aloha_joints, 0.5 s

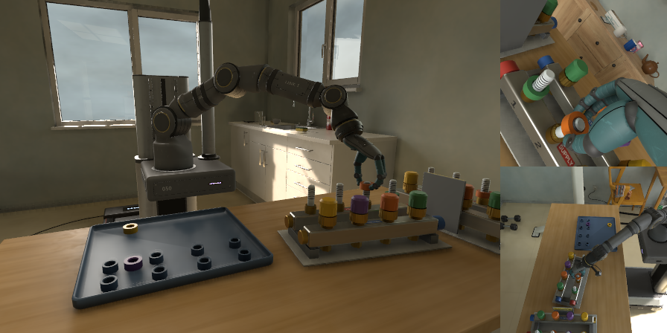R joints -44 54 -11 54 -16 42 42, 583 361 123, 0 0 -100, 99 12 0, 26, tips 13 20 104, 20 58 105, 6 58 105. Torso joints 573. Base. Camera 1085 -155 307, -90 39 -21, 40 92 0
[-0.768, 0.944, -0.191, 0.940, -0.277, 0.732, 0.736, 0.32, 0.013, 0.020, 0.104, 0.020, 0.058, 0.105, 0.006, 0.058, 0.105, 0.573, 0.000, 0.000, 0.000]

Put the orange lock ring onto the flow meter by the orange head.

[-0.774, 0.983, -0.203, 0.968, -0.284, 0.668, 0.766, 0.14, 0.015, 0.034, 0.100, 0.020, 0.053, 0.104, 0.005, 0.051, 0.103, 0.573, 0.000, 0.000, 0.000]
